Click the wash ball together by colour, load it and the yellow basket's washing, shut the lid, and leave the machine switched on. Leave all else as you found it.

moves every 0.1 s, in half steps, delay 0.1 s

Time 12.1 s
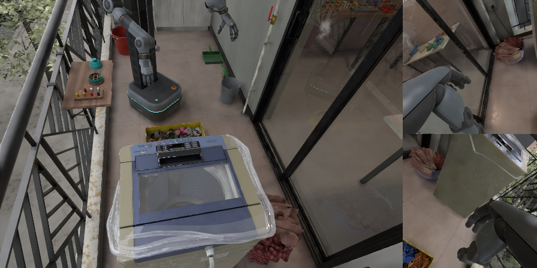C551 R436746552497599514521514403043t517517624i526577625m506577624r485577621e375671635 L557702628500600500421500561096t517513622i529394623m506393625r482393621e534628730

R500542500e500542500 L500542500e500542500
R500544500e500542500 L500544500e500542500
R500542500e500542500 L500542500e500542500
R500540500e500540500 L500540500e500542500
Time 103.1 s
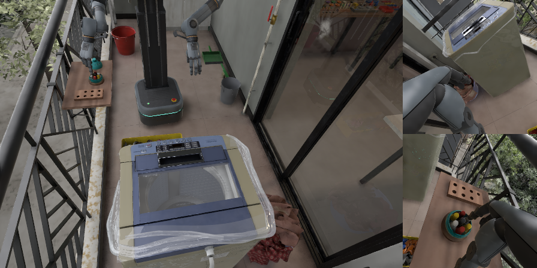C551 R358722547503599511476511404068t516487622i528599626m506544575r487540566e347676654 L500709543500600500471500596096t517513622i529394623m506393625r482393621e542636640

R510514499i501507498
R500524500
R497526500
R497526503
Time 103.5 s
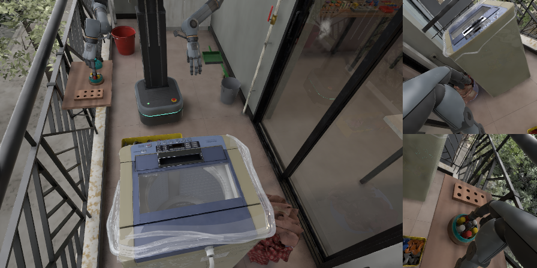C551 R361724545503599511476512404070t516487622i529604624m506544575r487540566e349677652 L501709544500600500471500596096t517513622i529394623m506393625r482393621e542636640

R498530507
R498528507
hold
Ri499495502
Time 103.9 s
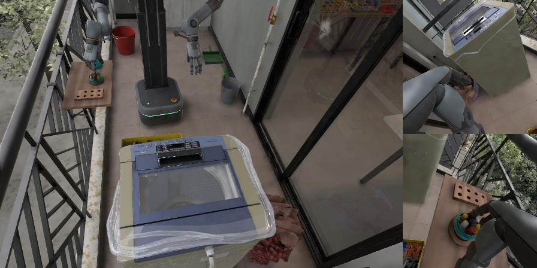C551 R361725546502600508476508403073t516487622i529609622m506544575r487540566e349677653 L501709544500600500471500596096t517513622i529394623m506393625r482393621e542636640

Ri499494502
hold
Ri499493502
Ri499492503
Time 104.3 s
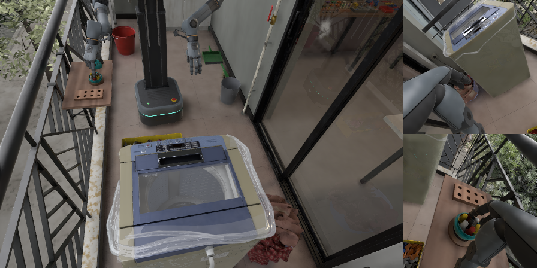C551 R361725545502600507476508403073t516487622i529609622m506544575r487540566e349677654 L501709544500600500471500596096t517513622i529394623m506393625r482393621e542636640

Ri499491503
Ri499490503
Ri499490503
R496526504i499490503
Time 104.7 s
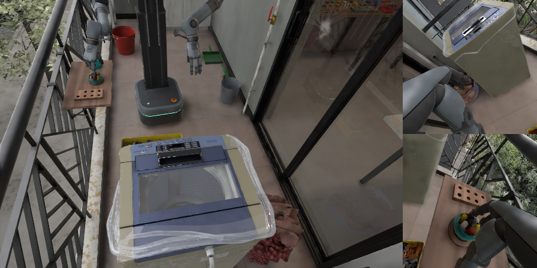C551 R361725545502600507476507403072t516487622i529607623m506544575r487540566e349677653 L501709544500600500471500596096t517513622i529394623m506393625r482393621e542636640

R496530504
R496530507
Ri499489503
hold
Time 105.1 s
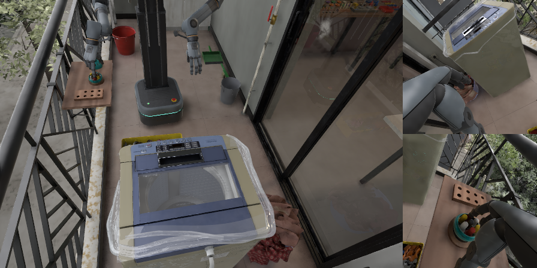C551 R361725545502600506476506403072t516487622i529608623m506544575r487540566e349677654 L501709544500600500471500596096t517513622i529394623m506393625r482393621e542636640

hold
Ri499488503
hold
R496520507i499486504
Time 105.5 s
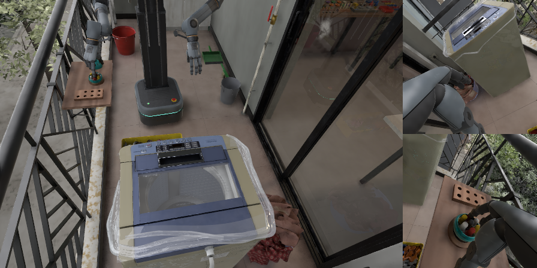C551 R361725545502600506476506403072t516487622i529607623m506544575r487540566e349677654 L501709544500600500471500596096t517513622i529394623m506393625r482393621e542636640

R497494506i498484504
R503474509i498484504
R518474516
R528482523i501507499
